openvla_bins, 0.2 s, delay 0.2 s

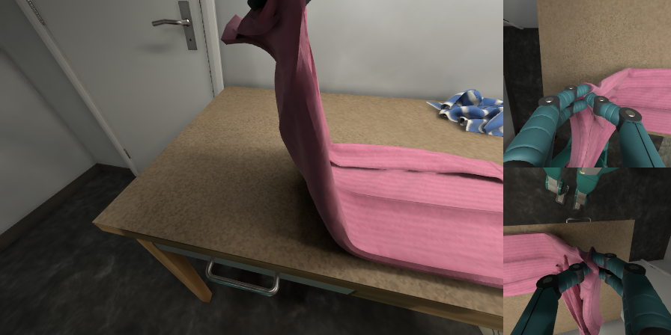R 20 -100 89, -18 69 70, -96 -27 2, 0, tips 0 0 142, 12 12 146, -12 14 145. L 66 -240 236, -16 63 76, 96 26 -2, 0, tips 0 5 143, 12 -5 148, -12 -7 143. Base. Head 34 43. Camera 1051, 0 -73 -68

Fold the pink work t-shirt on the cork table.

128 128 128 128 128 128 0 128 128 128 128 128 128 128 128 128 128 128 128 128 128 128 0 128 128 128 128 128 128 128 128 128 128 128 128 128 128
